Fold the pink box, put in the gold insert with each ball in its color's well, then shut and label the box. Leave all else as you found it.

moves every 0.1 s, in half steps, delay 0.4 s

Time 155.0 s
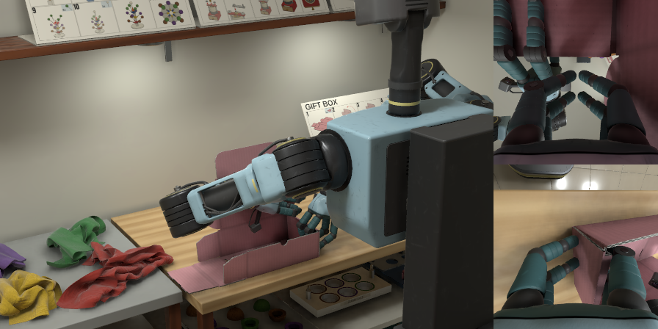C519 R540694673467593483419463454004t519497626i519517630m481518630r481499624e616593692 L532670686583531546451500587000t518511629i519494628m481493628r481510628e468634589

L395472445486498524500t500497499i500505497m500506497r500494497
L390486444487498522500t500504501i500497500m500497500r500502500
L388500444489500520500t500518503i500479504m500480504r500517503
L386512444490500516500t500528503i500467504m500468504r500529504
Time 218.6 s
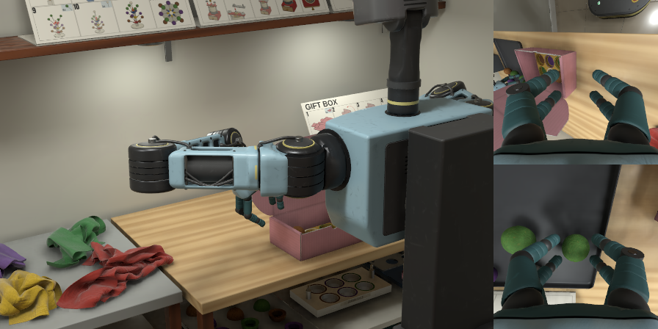C519 R580691743500600500415500447043t519470631i519530631m481530631r481470631e631608693 L510662653543587526425550456046t518531631i519469631m481469631r481530631e456603570

Rt500503500i500498500m500497500r500503500
Rt500503498i500495498m500495498r500504498
Rt500506498i500491497m500491497r500508497
Rt500505498i500492498m500493498r500506498
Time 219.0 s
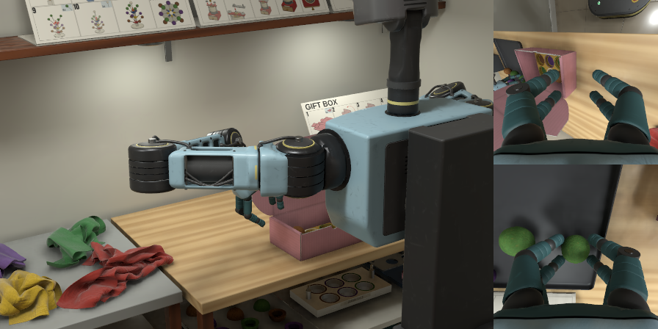C519 R580692743500600500415500447028t519478631i519523631m481523631r481477631e631608693 L510662653543587526425550456046t518531631i519469631m481469631r481530631e456603570

R502498498t500504499i500494498
Ri500494498
hold
hold
hold
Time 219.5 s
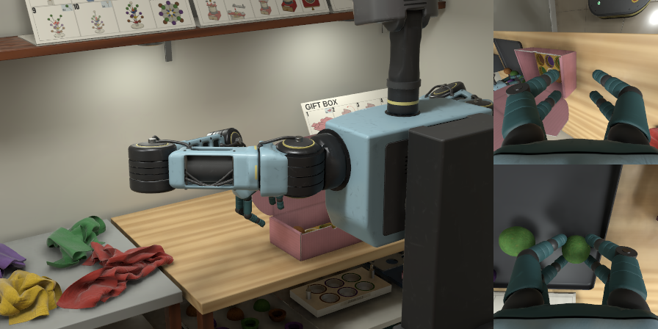C519 R580692743500600500415500447025t519480631i519521631m481521631r481480630e631608693 L510662654543587526425550456046t518531631i519469631m481469631r481530631e456603570

R502458498
R502416498
R501382494
R506374483500498502500i500493498m500493498r500506499
R514388457497498505500t500505498i500491497m500492497r500507498
R523408428495500509500t500506498i500490497m500491497r500508497
R531446398492500511500
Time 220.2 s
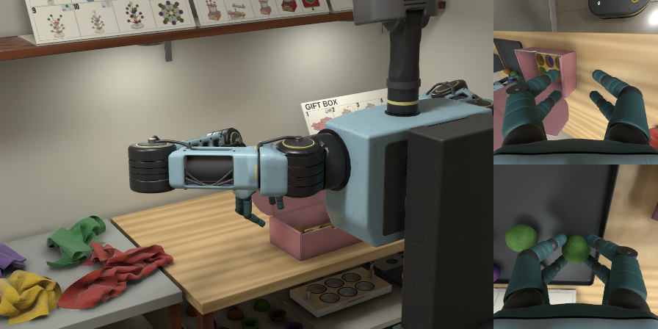C519 R580687743500600500415500448025t519480631i519521631m481521631r481480630e632606693 L510662654543587526425550456046t518531631i519469631m481469631r481530631e456603570

R532478378490500514500e598490465
R518502366488500514500
R496512365488500514500
R463514374488500512500
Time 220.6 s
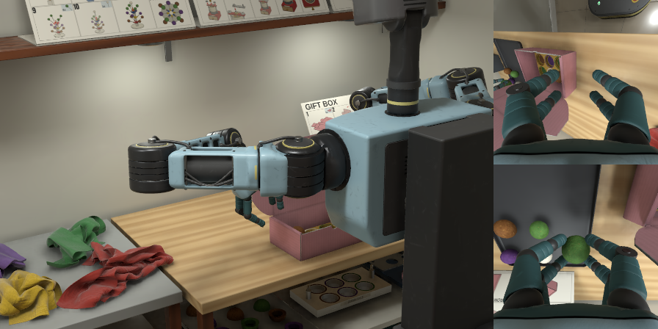C519 R581669738498600500415498447024t519480630i519521630m481520630r481480630e642598691 L510662653543587526425550456046t518531631i519469631m481469631r481530631e456603570

R437514388489500510500
R415510404491500509500
R402508414493500507500
R397504419495498509500e427490527
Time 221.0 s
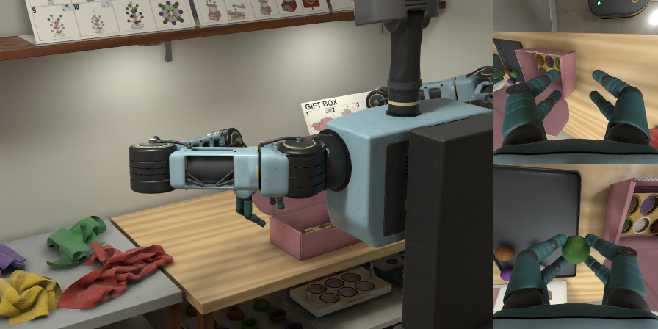C519 R585667719490599496416489448024t519480630i519520630m481520630r481480630e657597685 L510661653543587526425550456046t518531631i519469631m481469631r481530631e456603570

R395504421495498507500
R393504423495500509500
R393504423495500509500
R393504423495500509500
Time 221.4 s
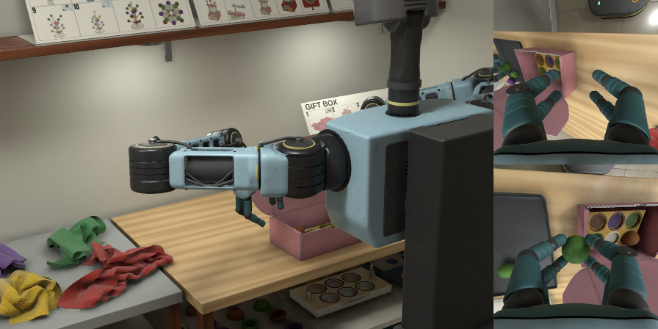C519 R573669702485599492416483448024t519480630i519520630m481520630r481480630e653597687 L510662654543587526425550456046t518531631i519469631m481469631r481530631e456603570

R398504426495500507500
R427504444
R458502466497500505500
hold
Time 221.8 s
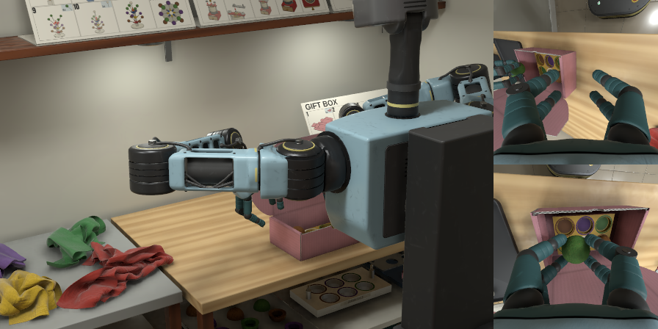C519 R558670692482598490417480448024t519480630i519520630m481520630r481480630e640596691 L510662653543587526425550456046t518531631i519469631m481469631r481530631e456603570

Rt499505499i500492498m500493498r500506499
Rt499504499i500494498m500495498r500504499
hold
R498514498502500500500t500504499
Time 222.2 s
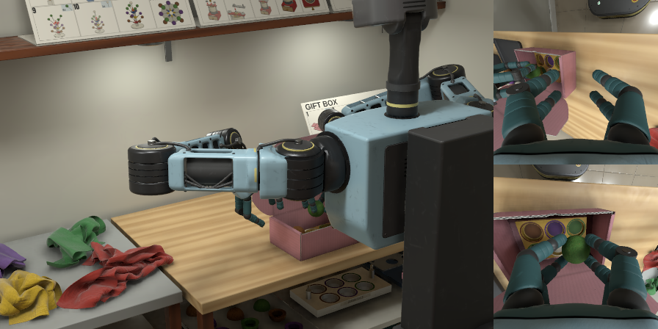C519 R542670681480597487417476449024t519480630i519520630m481520630r481480630e628597693 L510662653543587526425550456046t518531631i519469631m481469631r481530631e456603570

R491544495504500497500
R485572492503500495500
R480592489
R482588489t500505498i500493498m500493498r500507498
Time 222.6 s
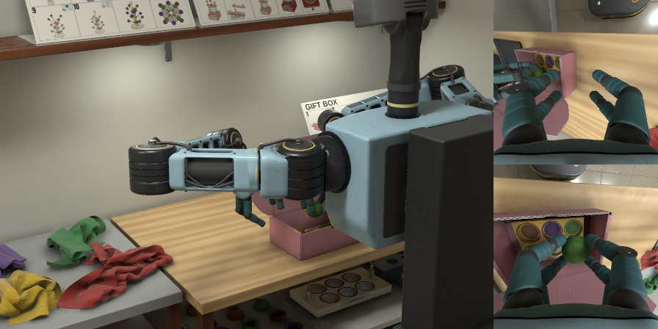C519 R542670680478597487418475449025t518480631i519521630m481521630r481480630e628597693 L510661653543587526425550456046t518531631i519469631m481469631r481530631e456603570

R486576490502500500500t500506498i500491498m500492498r500508498
R493552493t500503499i500496499m500496499r500504499
R497528494t500500501i500500499m500501500r500499500
Rt500497500i500502500m500502500r500497500
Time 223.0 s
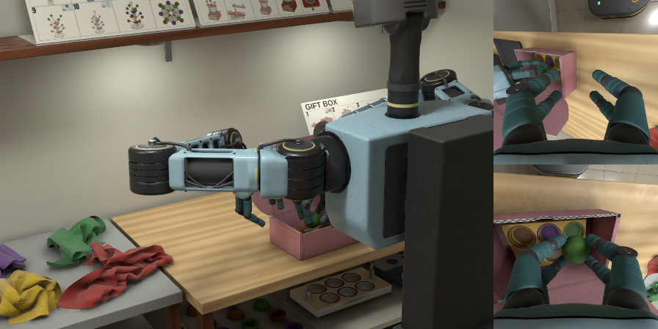C519 R540680680480597488417477449025t519480631i519521630m481520630r481480630e623601693 L510662653543587526425550456046t518531631i519469631m481469631r481530631e456603570

Rt500496500i500503500m500504500r500496500
Ri500503500m500503500
Ri500502500m500502500
Rt500498500i500502500r500498500
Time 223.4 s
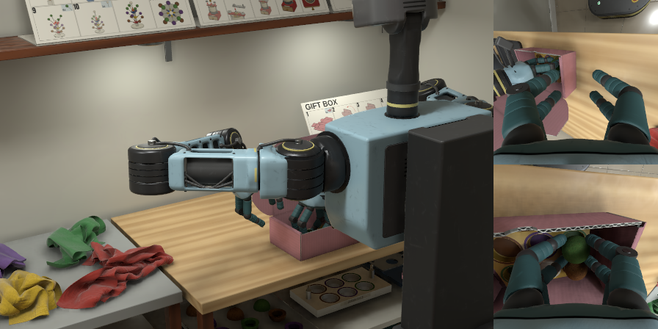C519 R538690678481598489417478448026t519479631i519521630m481521630r481479630e618606693 L510662653543587526425550456046t518531631i519469631m481469631r481530631e456603570

Rm500501500
hold
Ri500501501m500501501
hold
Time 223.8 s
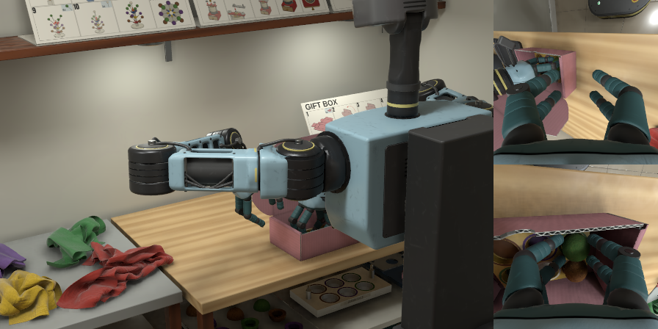C519 R537690678481597489417478448034t519475631i519525630m481525630r481475631e618606693 L510662653543587526425550456046t518531631i519469631m481469631r481530631e456603570

hold
R509468503e509480503
R513436508e520464501 Le499496504
R520410511
R522402509
R522400511
R526404514t500496501i500504500m500504500r500496501
R554432534499500496500
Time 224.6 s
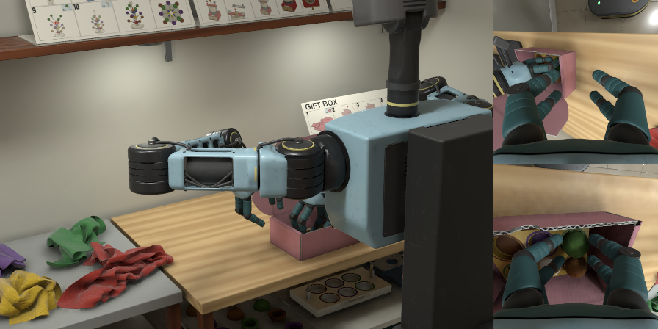C519 R538687679480597489417478448036t519474631i519526631m481526631r481474631e620603693 L510661653543587526425550456046t518531631i519469631m481469631r481530631e456603570

R587464556501500494500t500497500
R614490574503500491500r500498500
R626502582505500491500
R628504584505500491500e595502475
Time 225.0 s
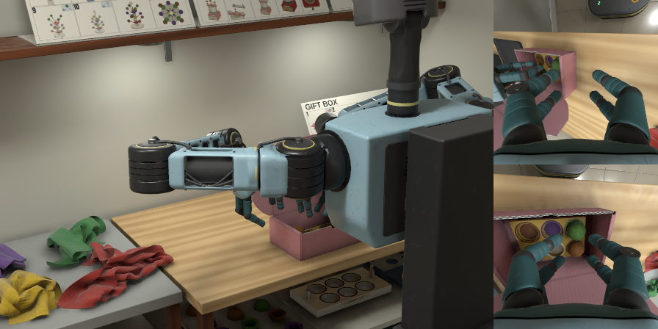C519 R541671681480597489417477448037t519473631i519527631m481526631r481474631e626596693 L510662653543587526425550456046t518531631i519469631m481469631r481530631e456603570

R628506584505500491500
R626506586505500491500
R623506589504500489500
R614510598504500489500
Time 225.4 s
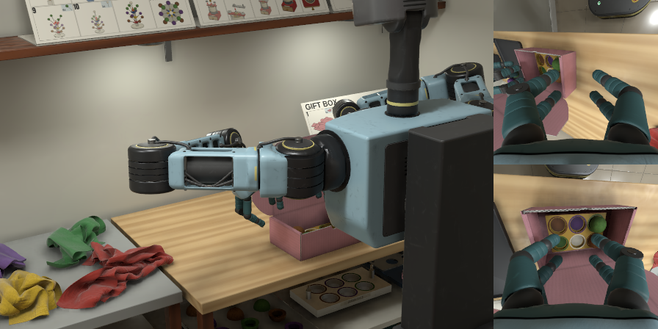C519 R557667691483598491417481448043t519470631i519530631m481529631r481470631e641595691 L510662653543587526426550456046t518531631i519469631m481469631r481530631e456603570

R601516606506500489500
R580522615506500489500
R565526622508500487500e474502514
R550528628508500487500e453502523
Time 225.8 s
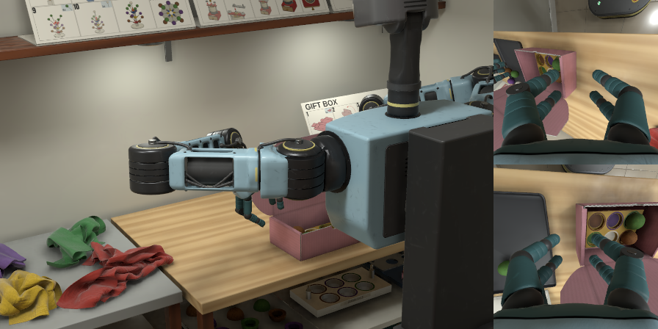C519 R577667706487599493416485448043t519470631i519530631m481529631r481470631e655597686 L510661653543587526425550456046t518531631i519469631m481469631r481530631e456603570

R542528631508500489500e436504530
R538530632508500489500
R537528624509500491500
R528520589507500493500
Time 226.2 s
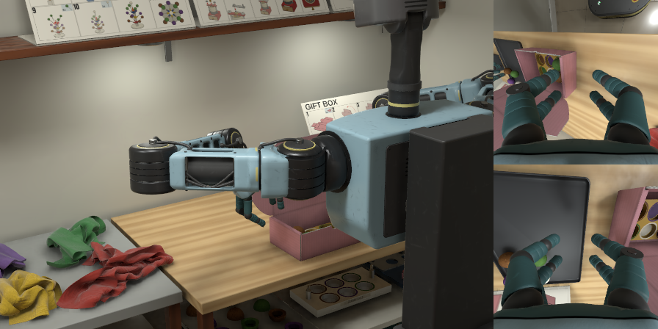C519 R590670721491599495416490447043t519470631i519530631m481529631r481470631e658599685 L510661653543587526425550456046t518531631i519469631m481469631r481530631e456603570

hold
hold
hold
hold
